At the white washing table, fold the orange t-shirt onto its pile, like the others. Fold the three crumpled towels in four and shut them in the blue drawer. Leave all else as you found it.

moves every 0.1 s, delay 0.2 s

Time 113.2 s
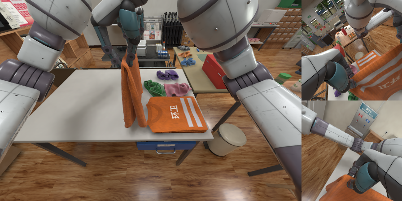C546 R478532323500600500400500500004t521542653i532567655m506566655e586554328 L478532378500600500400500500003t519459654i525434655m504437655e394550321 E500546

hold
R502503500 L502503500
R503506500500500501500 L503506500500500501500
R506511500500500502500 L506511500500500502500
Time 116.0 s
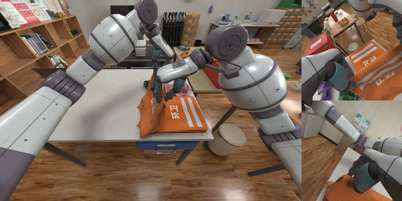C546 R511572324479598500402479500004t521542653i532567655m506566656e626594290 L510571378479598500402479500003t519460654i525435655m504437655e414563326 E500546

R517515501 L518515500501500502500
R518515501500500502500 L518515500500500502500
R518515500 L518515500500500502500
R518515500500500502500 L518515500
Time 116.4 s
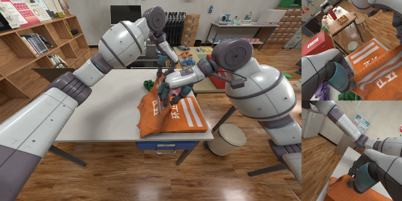C546 R517578324477597500403477500004t521542653i532567655m506566656e632597280 L517578378477597500403477499003t519460654i525435655m504437655e419565327 E500546

R518515500 L518514499500500501500
R517514500500500502500 L517513500500500502500
R515512500 L514512500
R511509500 L511509500
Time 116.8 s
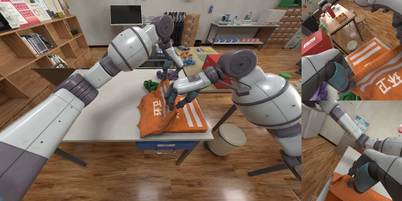C546 R525584324474597500403474500004t521542653i532567655m506566656e638599270 L525584378475597500403475500003t519460654i525435655m504437655e426567328 E500546

R507506500 L507506500
R503503500 L503503500
R501501500500500501500 L501501500500500501500
hold
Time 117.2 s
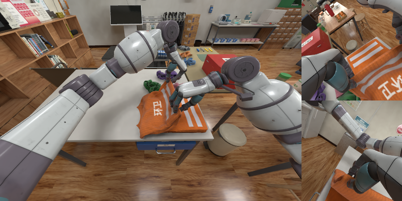C546 R529588324473596500404473500004t521542653i532567655m506566656e641600264 L529587378473596500404473500003t519460654i525435655m504437655e429568328 E500546

hold
hold
hold
hold
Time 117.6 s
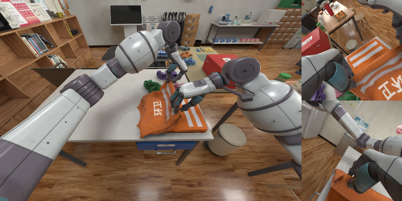C546 R530588324472596500404472500004t521542653i532567655m506566656e641600264 L529588378472596500404472500003t519460654i525435655m504437655e430567329 E500546

hold
R502501500 L502502500
R505503500 L505504500
R508506500500500501500 L509507500500500501500
R511509500 L511509500
R514511500500499501500 L514511500500500501500e510499501
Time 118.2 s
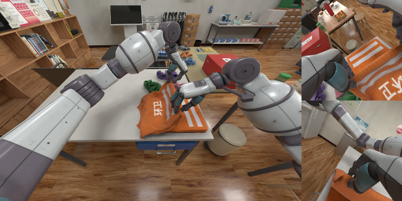C546 R531589324472596500404472500004t521542653i532567655m506566656e642600263 L530588378472596500404472500003t519460654i525435655m504437655e431568329 E500546

R516512500499499502500 L515512500501499501500
R516512500 L516512500501499502500
R516513500500500501500 L516513499
R516512500500500501500 L517512500500500501500
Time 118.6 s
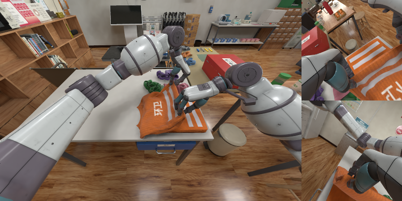C546 R536593324471596500404471499004t521543653i532567655m506566656e644601257 L535593379471596500404471499003t519460654i525435655m504437655e435568329 E500546

R517512500500500501500 L517512500500500501500
R517512500500500501500 L516512500500500502500
R517512500500500501500 L516512500
R516513500500500502500 L517512500501500501500
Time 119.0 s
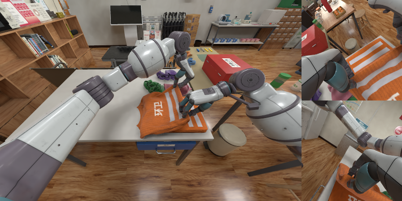C546 R542598324469595499405469499004t521543653i532567655m506566656e647601250 L542598378469595499405469499003t519460654i525435655m504437655e441569329 E500546

R516512500 L517512500501500501500
R516512500500500501500 L517512500
R517512500500500501500 L516512500500500501500
R517512500 L516512500500500501500
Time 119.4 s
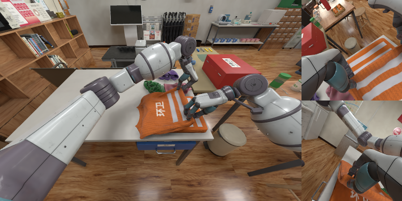C546 R549603324466594499406466499004t521543653i532567655m506566656e650601243 L549603379467594500406467499003t519460654i525435655m504437655e448570329 E500546

R517512501500500501500 L517512500500500501500
R517512500 L517512500500500501500e516498499
R516512500 L517512500e514491502
R517512500500500501500 L516512500501500501500e511486503
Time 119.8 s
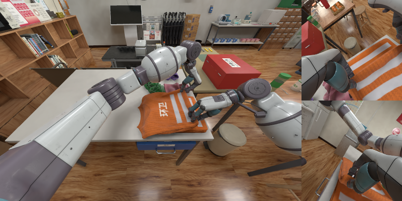C546 R556608324465594500406465499004t521543653i532567655m506566656e651601237 L555608379465594500406465499003t519460654i525435655m504438655e455571328 E500546

R517513500 L517512499501500501500e512485503
R517511500500500501500 L517511500500500501500e513484502
R517511500 L517510500e514485502
R517510500 L518510500500500500500e515484501
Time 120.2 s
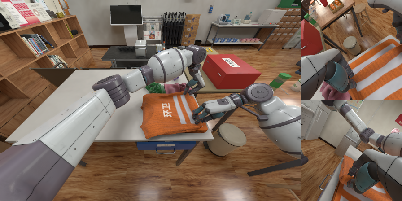C546 R562613324464593500407464499004t521543653i532567655m506566656e652600232 L562613379464593500407464499003t519460654i525435655m504438655e460566329 E500546

R518509500500500500500 L517509500e515484501
R517507500 L516507500e517487501
R515507500 L515506500500500500500e515491499
R511505500 L512505500e512493499
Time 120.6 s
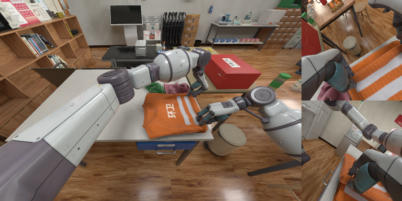C546 R569617324463593500407463499004t521543653i532567655m506566656e653600228 L569617379463593500407463499003t519460654i525435655m504438655e467560330 E500546

R508503500 L508502500e509493500
R504501500 L504501500e503496500
hold
L500501500
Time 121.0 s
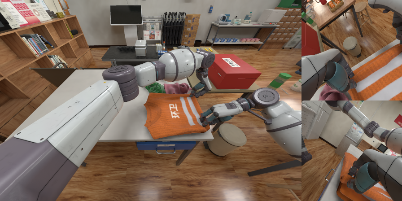C546 R574619324463593500407463499004t521543653i532567655m506566656e654599226 L574619379462593500407462499003t519460654i525435655m504438655e472556329 E500546

hold
hold
R501500500500500501500t503524492i498485494m500491495 Lt505471490i503517493m502507496
Rt501506497i498501498m500506498 Lt503490496i504500499m501491499
Rt500486500i498519500m500519499 L501500500t502510499i503479501m500477501
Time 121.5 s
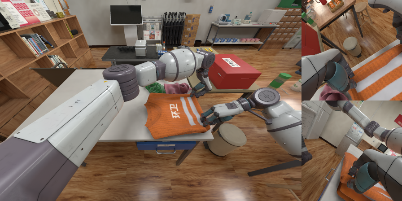C546 R574619324463593500407463499004t521543653i532567655m506566656e654599226 L574619379463593500407463499003t519460654i525435655m504438655e472556329 E500546

R501500500t500478500i498523500m500526500 Lt501519499i503475500m501473500
R502500500t500476501i499521500m500521500 Lt501523500i502477499m502479499
Rt500487500i500513499m500512499 L501499500t500514500i502485499m502487499
R501500500t500496500i500505499m500504499 Lt500504500i501493500
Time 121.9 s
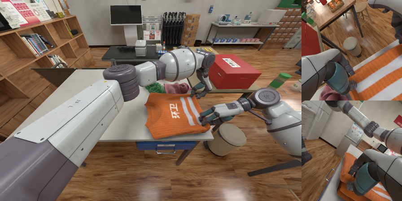C546 R575619324462593500407462499029t521533653i530582655m506583655e654599226 L575619379463593500407463499027t521466653i528420655m504418655e472556329 E500546

R501500500t500501500m500501500 Lt500499500
L501500500m499500500
R501500500
R501500500 Li500501500
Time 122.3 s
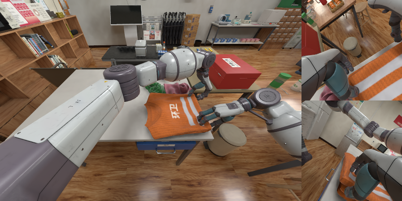C546 R575619324462593500407462499054t521521653i529594654m506595654e654599226 L575619379463593500407463499054t521479653i530405655m506405654e472556329 E500546

L501500500
R501500500
hold
hold
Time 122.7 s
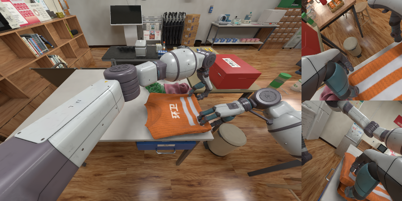C546 R576619324462593500407462499053t521522653i529594654m506595655e654599226 L575619379463593500407463499052t522478653i530406655m505406654e473556329 E500546

hold
hold
hold
R499500500 L500500499
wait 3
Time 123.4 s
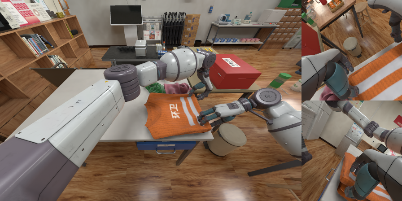C546 R576619324462593500407462499053t521522653i529594654m506595655e654599226 L575619379463593500407463499052t522478653i530406655m505406654e473556329 E500546

R503496500 L503496500
R506491500 L507491500
R511485500500501499500 L511483500500501499500
R512480500500501498500 L512479500500500497500
R510474500500502496500 L508473501500498495500e495479503
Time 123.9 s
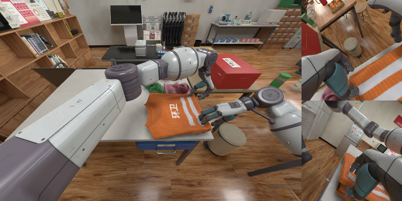C546 R577617324463593500407463499053t521522653i529594654m506595655e655598226 L577616378463593500407463499052t522478653i530406655m505406654e474555329 E500546

R505470500500503494500 L502470502500496493500e484476506
R502467501499505493500 L495467502501494491500e472481508
R500466502499507493500 L490469501501492490500e464498507
R499468503500508493500 L488469502501490489500
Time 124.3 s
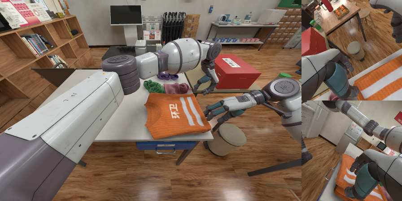C546 R581606324469595501405469502053t521522653i529594654m506595655e658591226 L580606379470595499405470496052t522478653i530406655m505406654e473548330 E500546

R499472503500508493500 L486473503500490489500
R499477504499508495500 L485477503501489491500
R498480505499508496500 L484482503501487494500
R495484506499509497500 L482484504501486496500
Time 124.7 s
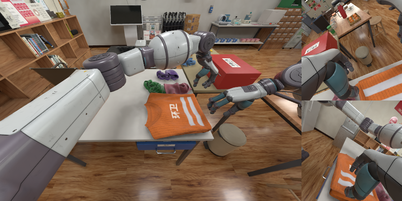C546 R581594326479598503403479513053t521522653i529594654m506595655e663581228 L576594380485599498403484483052t522478653i530406655m505406654e459547332 E500546

R494484506499509497500 L479484505501486497500
R491485507499509498500 L475485506502486498500
R489485508499509498500 L472486507502486497500e467490500
R487487509500509498500 L469488509501486497500e464490498
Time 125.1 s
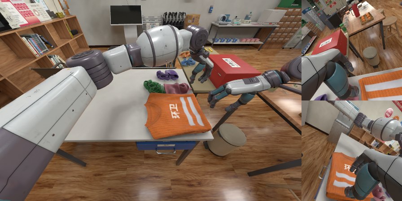C546 R579587328484599503405483526053t521522653i529594654m506595655e665574230 L568587381491600497407490464052t522478653i530406655m505406654e446545333 E500546

R485488510500509498500 L466488510501486497500e465493497
R484490511499509497500 L464489510501485497500e465495496
R483492511499508497500 L462492510501486497500
R483495511500508498500 L463495510501487498500
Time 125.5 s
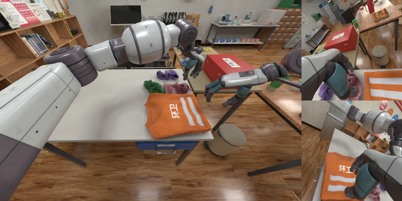C546 R574582332487599504408487538053t521522653i529594654m506595655e665571235 L556582385495600498416495446052t521478653i530406655m505406654e432542333 E500546

R484496510500507498500 L467497509501489498500
R487498507500505499500 L475499507501492499500
R491498505500504499500 L482500505501494499500
R496500503 L491499503
